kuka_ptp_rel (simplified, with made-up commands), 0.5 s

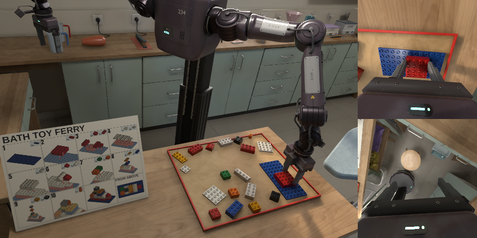R joints -34 140 25 90 -68 40 124, 512 -373 360, 0 1 -100, 0 -100 -1, 110. L joints 54 102 -106 81 -40 14 38, 184 659 46, 0 0 -100, 58 81 0, 57. Torso joints 850. Base. Camera 1053 685 779, -68 -46 -57, -60 79 8

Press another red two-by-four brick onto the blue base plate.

R: PTP_REL {A1 0.33, A2 -0.55, A3 -0.34, A4 0.24, A5 0.03, A6 -0.20, A7 -0.34}
L: PTP_REL {A1 0.23, A2 2.97, A3 2.31, A4 3.12, A5 -2.24, A6 -1.38, A7 -0.66}
L: GRIP(71.8)
